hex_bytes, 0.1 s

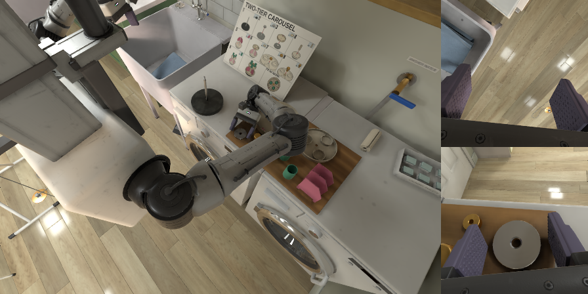R 73 739 467, -45 50 -74, -86 0 52, 73. L -369 451 750, 20 98 -7, -35 0 -94, 94. Base. Camera 770, -2 88 47, 100 2 0

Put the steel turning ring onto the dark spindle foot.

7FC80080380080080077D800800800800800800000800800800
